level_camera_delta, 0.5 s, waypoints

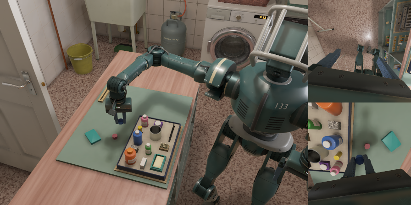R -158 901 856, -1 100 0, -100 -1 -5, 24. L 423 746 430, 0 100 0, -80 0 60, 110. Base. Camera 1024, 0 68 73, 100 1 0

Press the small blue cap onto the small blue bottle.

R572486446500498500494 L499500500500500500500 B500500500
